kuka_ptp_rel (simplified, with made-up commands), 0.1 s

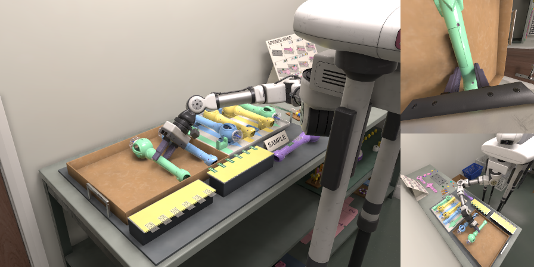R joints 53 80 -99 111 107 -46 43, 700 191 44, 3 73 -68, -7 68 73, 31. Torso joints 668. Base. Camera -133 776 663, 65 -61 -46, -68 -73 0

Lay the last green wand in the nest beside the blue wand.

PTP_REL {A1 0.13, A2 0.96, A3 1.42, A4 0.73, A5 0.66, A6 -0.80, A7 1.02}
GRIP(18.3)
